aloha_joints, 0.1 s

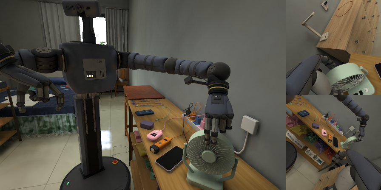R joints 65 80 -49 120 115 -75 -34, 401 -270 273, 0 0 -100, 29 96 0, 80, tips 15 -1 124, 24 94 125, 6 94 125, -10 40 66, -22 39 59. L joints 87 25 -84 45 108 -61 -50, 729 164 192, 9 5 -99, -47 88 0, 67, tips 14 -6 124, 24 -87 126, 7 -87 125, -10 -40 65, -22 -39 59. Torso joints 680. Base. Camera 922 -268 442, -77 58 -28, 60 80 3
[1.513, 0.430, -1.469, 0.792, 1.878, -1.059, -0.864, 0.70, 0.014, -0.006, 0.124, 0.024, -0.087, 0.126, 0.007, -0.087, 0.125, -0.010, -0.040, 0.065, -0.022, -0.039, 0.059, 1.129, 1.395, -0.854, 2.095, 2.001, -1.305, -0.587, 0.84, 0.015, -0.001, 0.124, 0.024, 0.094, 0.125, 0.006, 0.094, 0.125, -0.010, 0.040, 0.066, -0.022, 0.039, 0.059, 0.680, 0.000, 0.000, 0.000]

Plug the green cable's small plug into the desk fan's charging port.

[1.513, 0.430, -1.469, 0.791, 1.878, -1.059, -0.864, 0.69, 0.015, -0.006, 0.124, 0.024, -0.087, 0.125, 0.007, -0.088, 0.125, -0.010, -0.040, 0.066, -0.022, -0.039, 0.059, 1.128, 1.395, -0.854, 2.095, 2.001, -1.305, -0.588, 0.84, 0.015, -0.002, 0.124, 0.024, 0.094, 0.125, 0.006, 0.094, 0.125, -0.010, 0.040, 0.066, -0.021, 0.039, 0.059, 0.680, 0.000, 0.000, 0.000]
